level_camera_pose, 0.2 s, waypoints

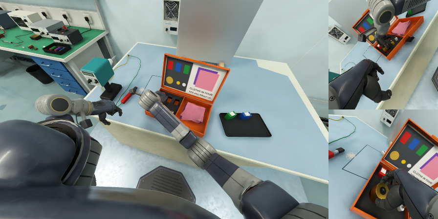R -47 542 428, -7 99 12, 42 -8 91, 42, tips 15 17 124, 24 74 125, 6 75 125, -10 42 56, -22 42 50. L -249 474 279, 0 100 0, -66 0 -75, 33, tips 15 -14 124, 15 -80 126, 7 -44 74, -10 -40 66, -22 -39 59. Base. Camera 616, 0 82 58, 100 0 0
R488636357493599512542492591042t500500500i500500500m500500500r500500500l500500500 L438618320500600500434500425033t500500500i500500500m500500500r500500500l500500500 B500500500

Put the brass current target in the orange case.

R489636357493599512542492591028t502530492i498485496m500484495r500499501l501499500 L438618320500600500434500425035m500501499l500500499 B500499500
